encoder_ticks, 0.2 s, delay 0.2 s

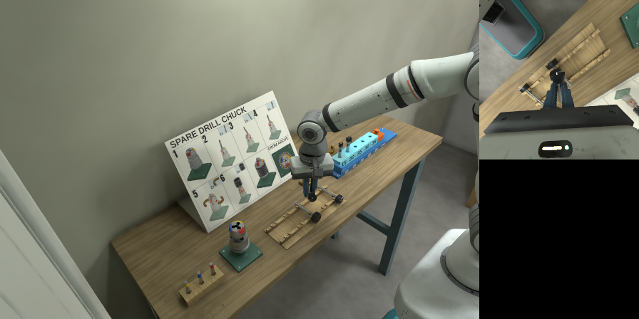R joints -25 13 113 1 53 -120, 467 196 999, 1 1 -100, 57 82 2, 9. Torso joints 456. Base. Camera 2 753 1690, 65 -45 -61, -63 -77 -9
1758,2195,3332,2055,2656,679,9,456,0,0,2048

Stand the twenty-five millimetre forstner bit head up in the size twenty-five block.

2007,2188,3328,2285,2771,664,0,456,0,0,2048
